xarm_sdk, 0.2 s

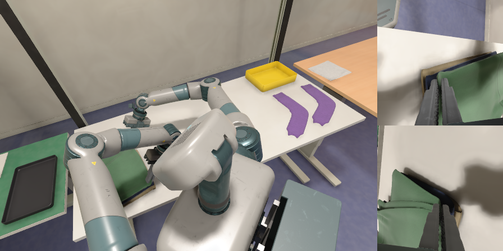R 668 -209 56, 13 57 -81, -35 -74 -58, 5. L 441 -101 57, 25 52 -81, 35 74 58, 7. Base. Camera -40 174 886, 43 -56 -71, -84 -53 -9
right.set_servo_cartesian([668.4, -209.2, 56.2, -144.4, 5.7, -21.1])
right.set_gripper_position(34)
left.set_servo_cartesian([441.4, -101.2, 56.7, 144.6, 0.1, 154.8])
left.set_gripper_position(43)
base.move(0.0, 0.0, 0.0)

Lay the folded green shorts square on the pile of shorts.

right.set_servo_cartesian([668.3, -210.2, 55.2, -144.5, 5.7, -21.1])
right.set_gripper_position(0)
left.set_servo_cartesian([440.6, -102.1, 55.0, 145.1, 0.1, 154.9])
left.set_gripper_position(28)
base.move(0.1, 0.1, 0.0)
